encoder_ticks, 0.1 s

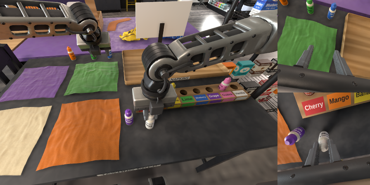R joints 99 32 -104 125 -89 78 -88, 319 -79 80, 0 0 -100, 0 -100 0, 22. L joints 104 21 -109 79 -107 61 -113, 627 92 147, 57 1 -82, 0 -100 -1, 51. Torso joints 356. Base. Head -8 48. Camera 118 -11 427, 66 -9 -74, -14 -99 0
3180,2408,863,3473,1039,2933,1052,22,3226,2285,804,2951,828,2746,757,51,356,0,0,2048,1958,2594

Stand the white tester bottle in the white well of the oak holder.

3207,2417,892,3476,1082,2957,1043,16,3226,2285,804,2951,828,2747,757,51,356,0,0,2048,1956,2593
